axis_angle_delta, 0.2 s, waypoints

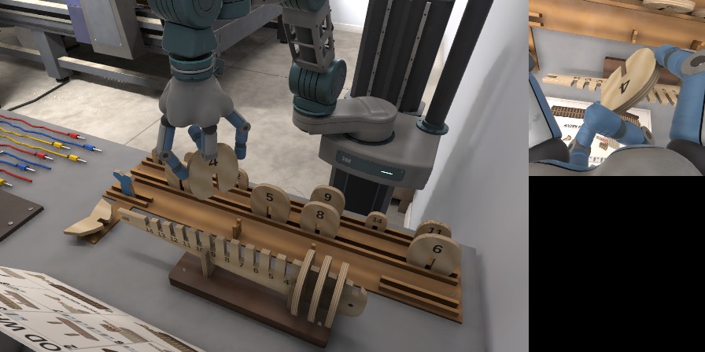R 579 -179 224, 0 0 -100, 51 86 0, 84, tips 0 -126 136, 71 0 158, 0 -23 98, -35 0 161. Base. Camera 950 130 578, -69 -35 -63, -47 88 3

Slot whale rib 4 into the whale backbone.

position: 1.9 6.1 0.6; rotation: 0.00 0.00 1.00 11.0; thumb: 0.0 0.0 0.0; index: -1.6 0.0 0.0; middle: 0.0 0.0 0.1; ring: 1.4 0.0 -0.4
base: 0.0 0.0 0.0
